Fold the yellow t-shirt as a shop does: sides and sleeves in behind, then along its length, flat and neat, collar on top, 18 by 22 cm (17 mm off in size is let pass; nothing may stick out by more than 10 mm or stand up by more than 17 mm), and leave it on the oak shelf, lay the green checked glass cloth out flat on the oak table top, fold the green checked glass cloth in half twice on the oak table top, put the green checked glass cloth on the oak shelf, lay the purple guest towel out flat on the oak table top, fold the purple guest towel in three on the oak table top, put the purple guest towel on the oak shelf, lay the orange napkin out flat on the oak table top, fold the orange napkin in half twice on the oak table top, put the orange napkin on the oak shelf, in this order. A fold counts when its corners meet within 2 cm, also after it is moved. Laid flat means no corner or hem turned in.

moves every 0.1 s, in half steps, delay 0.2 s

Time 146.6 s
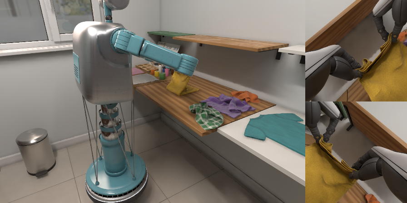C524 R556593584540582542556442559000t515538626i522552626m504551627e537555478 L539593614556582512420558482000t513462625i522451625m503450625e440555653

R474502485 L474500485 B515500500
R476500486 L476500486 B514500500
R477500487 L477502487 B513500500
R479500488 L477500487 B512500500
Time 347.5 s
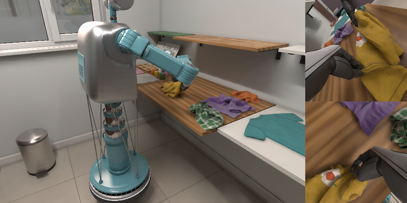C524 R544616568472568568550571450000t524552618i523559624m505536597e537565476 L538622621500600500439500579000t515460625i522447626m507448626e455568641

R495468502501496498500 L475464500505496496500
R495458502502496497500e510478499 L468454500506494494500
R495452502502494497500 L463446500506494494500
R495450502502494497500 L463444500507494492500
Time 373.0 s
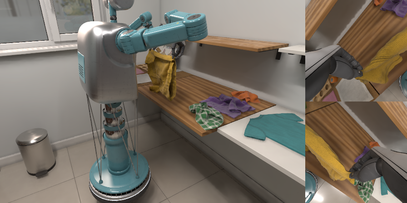C524 R529557540470594484582534545000t515539625i521550625m504550625e542512467 L493557619469594487414466462000t515460625i522448626m506448626e439533664

R465472476494500510500 L449472469494496510500e477444503
R464474475494500510500 L449472469493496512500e477442501
R464474478493500512500 L449474469493498512500e479448500
R466476479494500510500e495488497 L452476471494498510500e486462497
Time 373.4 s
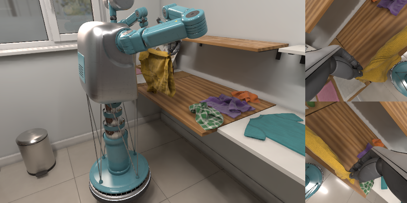C524 R521550535464591479579542545000t515539625i521550625m504550625e541509465 L482550612463591482418459460000t515460625i522448626m506448626e435520665

R471480482495500509500e495490497 L456480475495498509500e486470497
R480486486496500507500 L470486483496498507500e490474494
R490490494 L484490491e490480497
L495496497499500502500
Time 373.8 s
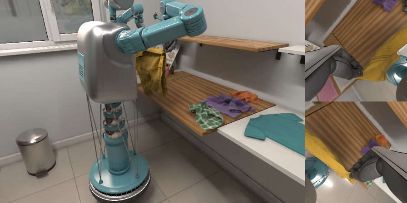C524 R514545531458587476576548543000t515539625i521550626m504550625e540506464 L471545606457588478422452461000t515460625i522448626m506448626e431511664

R498500499499500502500
hold
hold
hold
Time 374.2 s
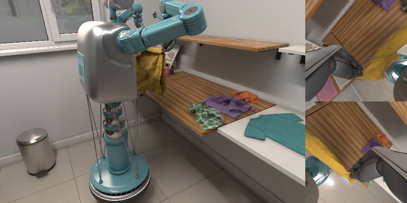C524 R513544530457587475575550543000t515539625i521550626m504550625e539506463 L470544606456587477422450461000t515460625i522448626m506448626e430508664

hold
Ri496473485
hold
hold
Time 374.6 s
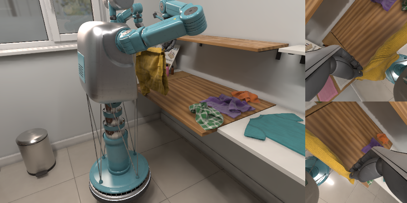C524 R513544530456587475575550543000t515539625i521550626m504550625e539506463 L470544606456587477422450461000t515460625i522448626m506448626e430508664

hold
hold
hold
hold
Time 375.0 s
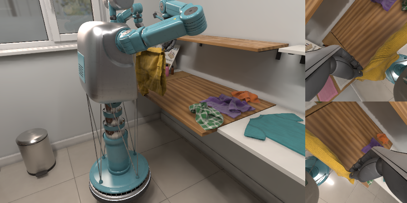C524 R513544530456587475575550543000t515539625i522550625m504550625e539506463 L470544606456587477422450461000t515460625i522448626m506448626e430508664

hold
hold
hold
hold
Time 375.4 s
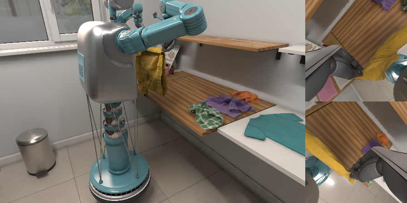C524 R513544530456587475575550543000t515539625i522550625m504550625e539506463 L470544606456587477422450461000t515460625i522448626m506448626e430508664

hold
hold
hold
hold
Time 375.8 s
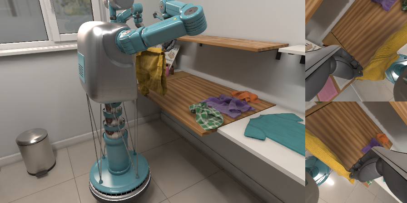C524 R513544530456587475575550543000t515539625i522550625m504550625e539506463 L470544606456587477422450461000t515460625i522448626m506448626e430508664

hold
hold
hold
hold
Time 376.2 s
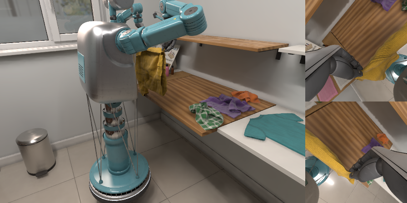C524 R513544530456587475575550543000t515539625i522550625m504550625e539506463 L470544606456587477422450461000t515460625i522448626m506448626e430508664

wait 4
R503504502501500498500 L502504501
R507510504 L505510503
R514522508502500497500 L514522508502500497500
R521534512503500495500 L523532513504500493500
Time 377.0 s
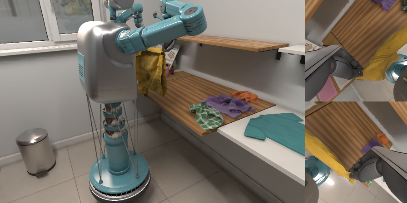C524 R513545530457587476575550543000t515539625i522550625m504550625e539506463 L470545606456587477422450461000t515460625i522448626m506448626e430509664

R528542516505500491500 L528542516505500491500
R531546518505500491500 L530548517505500491500
R533548519505500491500 L531548518505500491500
R533548519506500490500 L535546520505500491500
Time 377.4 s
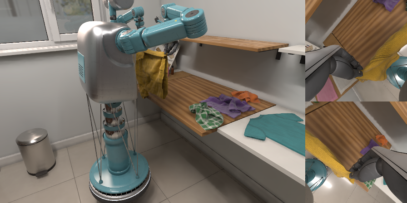C524 R518551533460589477577546544000t515539625i522550625m504550625e540509464 L475551608459589479421454460000t515460625i522448626m506448626e430512665

R535546520506500490500 L536544522506500490500
R537544521506500490500 L537544521504500489500
R538542522506500490500 L538542522504500489500
R540542523506500490500 L538542522506500490500
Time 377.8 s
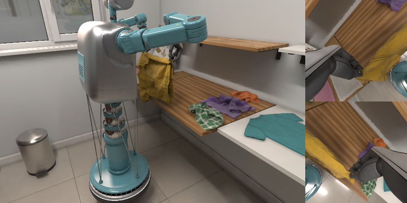C524 R525562537466592481580539546000t515539625i522550625m504550625e542515464 L482561612465592483418461458000t515460625i522448626m506448626e431518666

R540542523506500490500 L538542522506500490500
R538542522506500490500e504516505 L538542522506500490500
R538540522506500490500 L539542524504498489500e503514499
R538540522506500490500 L538542522504500489500e502516501
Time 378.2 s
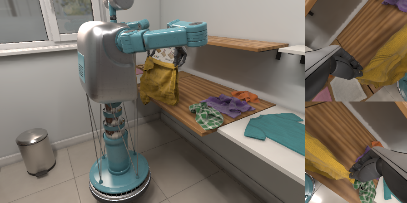C524 R534571542473595484583531547000t515539625i522550625m504550625e543520466 L491571617472595486415469457000t515460625i522448626m506448626e432523666

R538542522508500491500 L538540522506500490500
R540542523506500490500 L538542522506500490500
R540540523506500490500 L540540523504500489500
R539540524506500490500 L539542524503500490500
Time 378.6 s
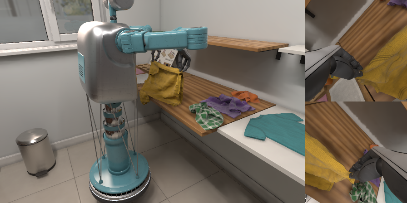C524 R542580547480597488584523548000t515539625i522549625m504550625e544524468 L499580622479597490413476456000t515460625i522448626m506448626e433528666

R540540523505500491500 L541540525506500490500
R543538522505500491500 L542538524506500490500
R542536524506500490500 L542536524506500490500
R542536524508500491500e502516513 L542536524503498490500
